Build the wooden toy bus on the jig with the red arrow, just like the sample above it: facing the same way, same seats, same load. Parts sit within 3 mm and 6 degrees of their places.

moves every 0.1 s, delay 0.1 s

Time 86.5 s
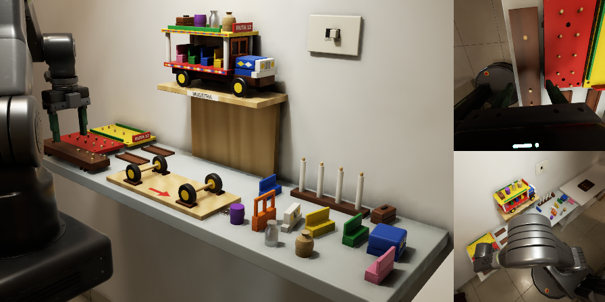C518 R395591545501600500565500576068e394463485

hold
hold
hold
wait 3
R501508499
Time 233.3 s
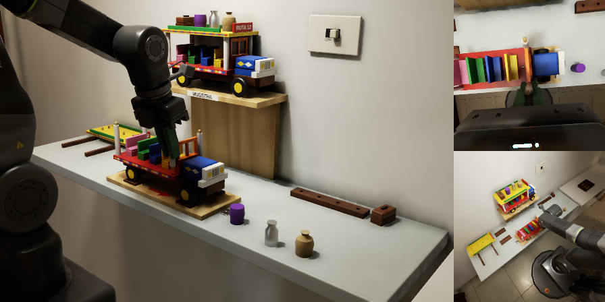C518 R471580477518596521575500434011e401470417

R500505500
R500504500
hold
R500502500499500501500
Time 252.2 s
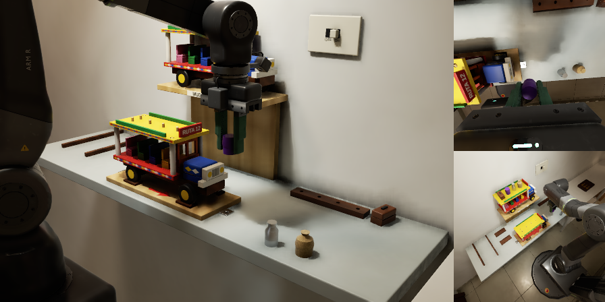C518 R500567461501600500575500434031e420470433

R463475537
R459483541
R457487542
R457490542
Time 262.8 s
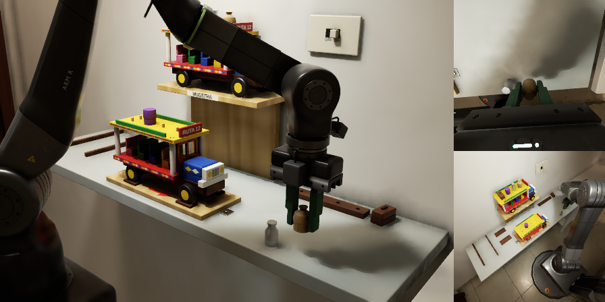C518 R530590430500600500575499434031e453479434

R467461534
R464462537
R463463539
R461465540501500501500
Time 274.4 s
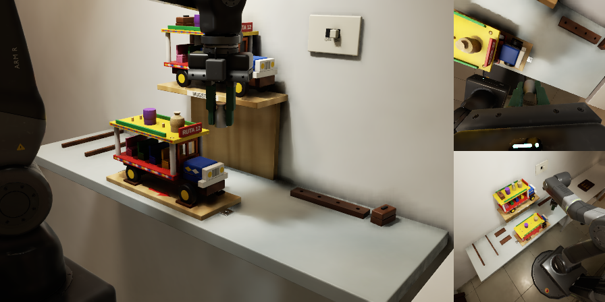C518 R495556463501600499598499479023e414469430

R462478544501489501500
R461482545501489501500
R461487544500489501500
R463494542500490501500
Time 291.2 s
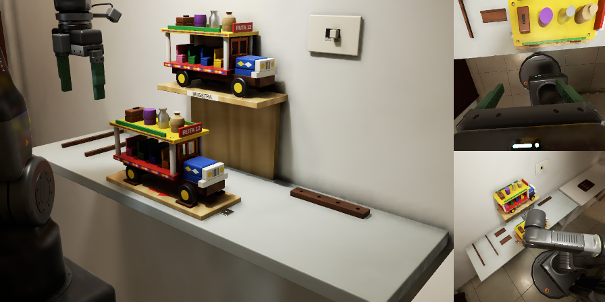C518 R425549486500600501576500434110e410474396

hold
hold
hold
hold
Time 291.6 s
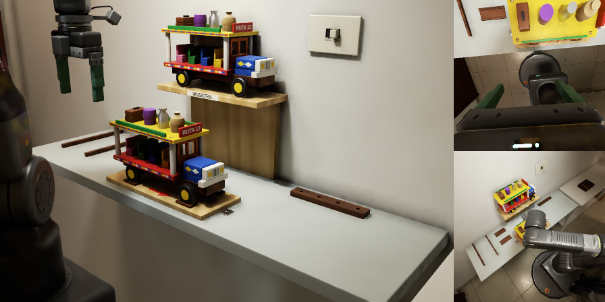C518 R424550486500600501576500434110e410474396

hold
hold
hold
hold
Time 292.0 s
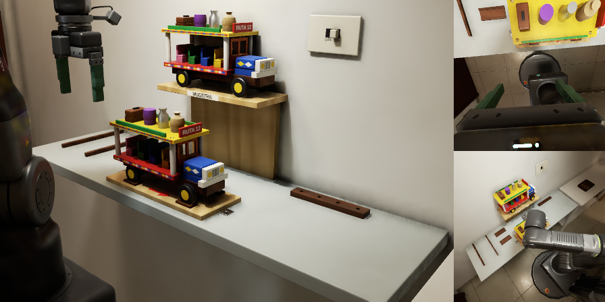C518 R424550486500600501576500434110e410474396

done
